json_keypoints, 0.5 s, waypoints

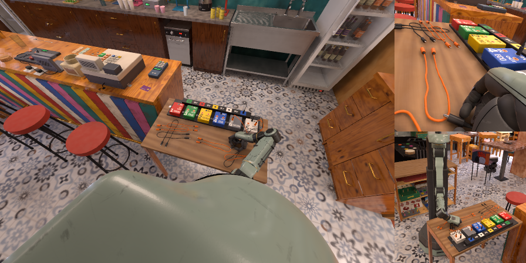R 561 94 0, -39 11 -91, 28 96 0, 8, tips 22 37 129, 24 76 131, 8 52 90, -13 48 80. Base. Head 38 57. Camera 86 43 817, 44 34 -83, 61 -79 0
{"arm": {"points": [608.6, 80.6, 109.3, 557.7, 81.1, -0.2, 565.3, 107.5, -0.2], "thumb": [22.1, 37.2, 128.7], "index": [23.6, 75.5, 130.7], "middle": [8.0, 52.2, 89.9], "ring": [-13.3, 48.2, 79.7]}, "base": [0.0, 0.0, 0.000], "head": [0.655, 0.988]}

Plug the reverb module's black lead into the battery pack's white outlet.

{"arm": {"points": [608.6, 80.6, 109.1, 558.6, 84.1, -0.5, 564.4, 104.5, -0.5], "thumb": [22.1, 42.2, 128.7], "index": [23.6, 70.5, 130.7], "middle": [8.0, 52.2, 90.0], "ring": [-13.3, 48.1, 79.8]}, "head": [0.653, 0.988]}
